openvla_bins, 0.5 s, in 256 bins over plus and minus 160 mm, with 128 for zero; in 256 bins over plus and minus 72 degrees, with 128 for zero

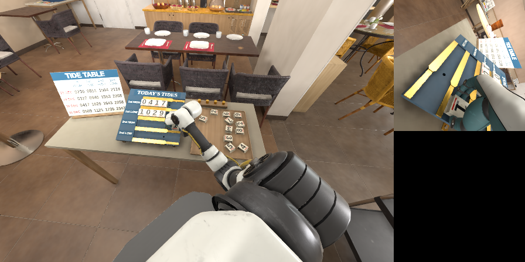R -125 -25 773, 2 31 95, -99 -9 5, 36, tips 14 21 124, 23 72 125, 6 72 125, -10 42 56, -22 42 51. Base. Head -40 50. Camera 674, 2 -62 -78

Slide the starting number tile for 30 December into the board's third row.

94 124 130 127 128 128 55 128 128 128 129 128 128 128 128 128 128 128 128 128 128 128 128 128 128 128 128
